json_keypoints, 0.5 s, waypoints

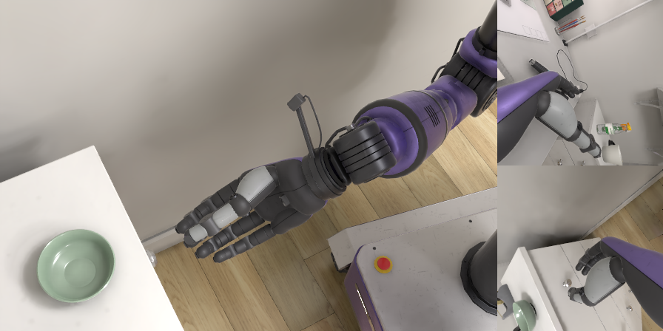R 760 -127 74, 95 29 -14, 2 -49 -87, 60, tips 27 38 218, 37 125 219, 7 125 219, -22 126 213, -48 129 191. L 595 701 227, 71 -69 13, -68 -63 37, 168, tips 26 18 216, 37 -182 218, 7 -183 219, -22 -184 213, -49 -181 180. Camera 851 360 1199, -17 -46 -87, -96 29 4
{"right": {"points": [645.7, -161.6, 90.1, 758.6, -107.6, 108.9, 760.5, -147.0, 38.9], "thumb": [26.7, 38.3, 217.6], "index": [37.1, 125.0, 219.0], "middle": [7.3, 124.8, 219.4], "ring": [-22.0, 126.3, 212.7], "little": [-48.1, 129.3, 191.0]}, "left": {"points": [509.6, 784.5, 211.5, 530.8, 641.9, 261.0, 658.9, 761.0, 192.1], "thumb": [26.2, 18.5, 216.2], "index": [36.9, -182.3, 218.3], "middle": [7.0, -182.9, 219.3], "ring": [-21.9, -184.0, 212.7], "little": [-49.1, -180.7, 180.0]}}

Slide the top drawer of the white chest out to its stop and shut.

{"right": {"points": [628.6, -163.9, 96.8, 741.5, -110.2, 116.4, 743.9, -149.6, 46.6], "thumb": [26.5, 38.1, 217.6], "index": [37.0, 124.3, 218.9], "ring": [-22.3, 125.5, 213.0], "little": [-47.8, 129.5, 191.0]}, "left": {"points": [509.4, 784.4, 211.4, 530.9, 641.8, 260.8, 658.8, 761.2, 191.9]}}
